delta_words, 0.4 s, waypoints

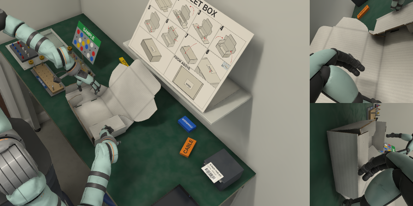R -93 1144 780, 47 72 51, -65 -10 75, 48, tips 13 9 104, 18 71 106, 3 69 105. L -221 1095 985, 2 100 7, -99 1 15, 57, tips 13 -4 105, 18 -73 105, 3 -74 105. Base. Camera 1216, 5 76 65, 100 -6 0

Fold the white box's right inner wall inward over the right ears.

R right 4 down 10 tipnear 2 cw 2 tipright 1 close 15t500500500i500480494m500500500 L right 12 up 3 away 29 tipaway 1 cw 17 tipleft 3 close 13t500494500i500507500m500508500 B500500500
